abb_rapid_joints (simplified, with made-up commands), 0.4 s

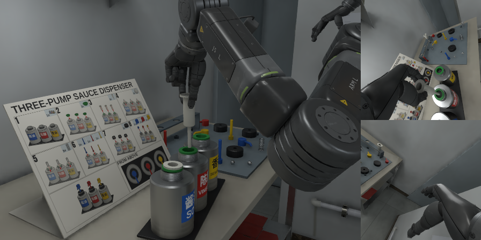R joints -55 145 53 47 138 -65 -32, 629 -316 370, 0 0 -100, 83 56 0, 96, tips 15 -12 123, 21 106 124, 4 106 125, -13 107 122, -28 104 102. L joints 121 132 -81 125 100 -87 -15, 185 509 263, 6 4 -100, -98 16 -6, 18, tips 15 -29 124, 24 -62 125, 6 -63 124, -10 -43 56, -22 -42 51. Torso joints 329. Base. Camera -482 796 421, 89 -36 -27, -37 -93 0
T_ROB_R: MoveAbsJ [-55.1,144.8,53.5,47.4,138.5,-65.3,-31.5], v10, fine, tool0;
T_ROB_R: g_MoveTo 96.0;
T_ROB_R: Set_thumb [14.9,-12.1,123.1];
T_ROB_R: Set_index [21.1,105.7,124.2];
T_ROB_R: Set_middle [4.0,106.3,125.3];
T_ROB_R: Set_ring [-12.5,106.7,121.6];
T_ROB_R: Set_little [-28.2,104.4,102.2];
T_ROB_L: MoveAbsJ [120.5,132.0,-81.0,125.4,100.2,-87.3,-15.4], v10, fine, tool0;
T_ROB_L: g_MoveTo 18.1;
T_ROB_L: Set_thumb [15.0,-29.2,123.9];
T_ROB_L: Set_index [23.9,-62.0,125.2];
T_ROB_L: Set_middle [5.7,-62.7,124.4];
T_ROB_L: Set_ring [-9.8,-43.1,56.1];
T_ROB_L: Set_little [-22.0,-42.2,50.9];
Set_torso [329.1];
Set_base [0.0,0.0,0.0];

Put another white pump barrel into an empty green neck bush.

T_ROB_R: MoveAbsJ [-55.0,144.8,53.5,47.5,138.5,-65.3,-31.5], v10, fine, tool0;
T_ROB_R: Set_thumb [14.9,-12.0,123.1];
T_ROB_L: MoveAbsJ [124.8,139.9,-87.0,127.8,97.9,-81.3,-22.1], v80, fine, tool0;
T_ROB_L: g_MoveTo 3.6;
T_ROB_L: Set_thumb [17.4,-42.4,120.2];
T_ROB_L: Set_index [21.9,-53.1,122.9];
T_ROB_L: Set_middle [6.5,-58.1,122.6];
T_ROB_L: Set_ring [-9.9,-43.3,56.1];
T_ROB_L: Set_little [-21.4,-41.4,51.5];
